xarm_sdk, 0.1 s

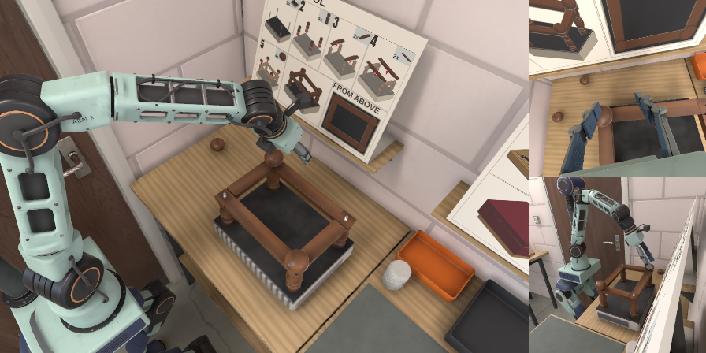R 589 -86 261, 49 10 -87, 14 -99 -3, 74. Base. Camera 130 -486 924, 42 46 -79, 73 -68 -1
arm.set_servo_cartesian([588.8, -85.8, 260.8, -177.9, -29.8, 6.9])
arm.set_gripper_position(457)
base.move(0.0, 0.0, 0.0)

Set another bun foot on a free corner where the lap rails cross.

arm.set_servo_cartesian([615.3, -40.9, 244.8, -177.6, -35.4, 7.3])
base.move(-0.1, -0.1, 0.0)
